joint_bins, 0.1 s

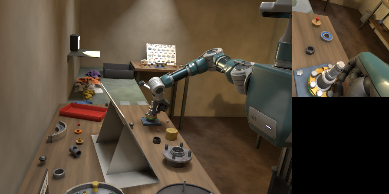R joints 59 99 -87 100 60 -85 147, 277 -625 58, 12 -9 -99, -70 -72 -2, 1, tips 18 34 107, 19 56 108, 7 45 63, -10 43 56, -22 42 51. Torso joints 737. Base. Camera 599 636 555, -19 -94 -29, -98 17 8

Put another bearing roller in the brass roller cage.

127 127 127 127 128 129 129 0 128 128 128 128 128 128 128 128 128 128 128 128 128 128 128 128 128 128 128
